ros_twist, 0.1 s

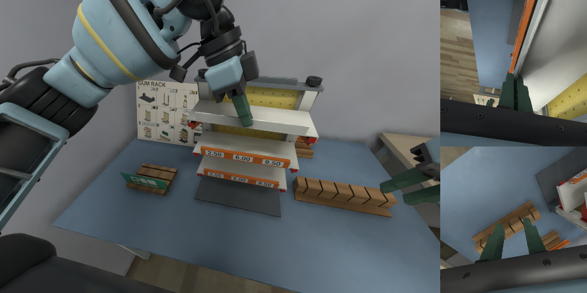R 433 -294 262, 14 16 -98, 29 94 20, 32. L 487 17 352, 0 -41 -91, 100 -1 0, 3. Base. Head 12 43. Camera 218 17 522, 71 15 -69, 21 -98 0

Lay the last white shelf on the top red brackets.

right_twist: {linear: {x: 0.000, y: 0.000, z: 0.000}, angular: {x: 0.00, y: 0.00, z: 0.00}}
right_gripper: {position: 0.032}
left_twist: {linear: {x: 0.005, y: -0.004, z: -0.028}, angular: {x: 0.00, y: 0.00, z: 0.00}}
left_gripper: {position: 0.000}
cmd_vel: {linear: {x: 0.000, y: 0.000}, angular: {z: 0.00}}
head: {pan: 0.00, tilt: 0.00}
